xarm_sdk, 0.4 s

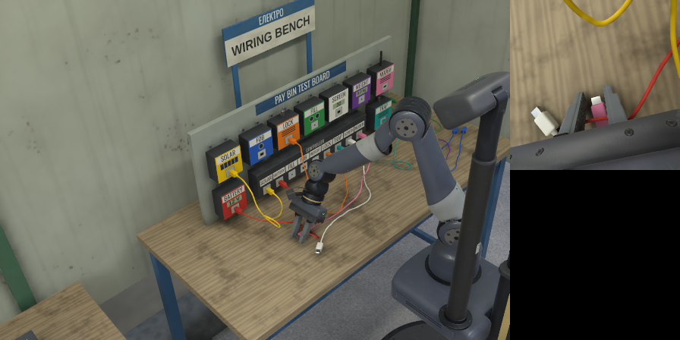R 422 304 16, -2 50 -86, 100 8 2, 27. Base. Camera -602 1150 1242, 67 -46 -58, -62 -78 -8
arm.set_servo_cartesian([421.7, 304.3, 15.8, 179.0, -30.3, 94.8])
arm.set_gripper_position(207)
base.move(0.0, 0.0, 0.0)

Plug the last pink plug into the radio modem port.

arm.set_servo_cartesian([423.1, 287.2, 14.0, 179.0, -30.3, 94.8])
base.move(0.1, 0.0, 0.0)
